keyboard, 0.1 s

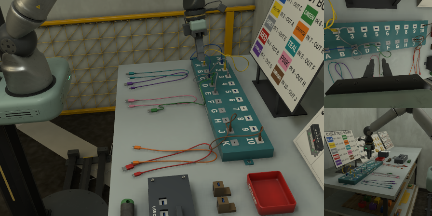R 102 500 1051, 11 96 -25, 6 -26 -96, 22. Camera 656, -3 55 83, 100 5 0

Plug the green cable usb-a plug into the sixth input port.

> a3 f2 s2 i2 e1 j7
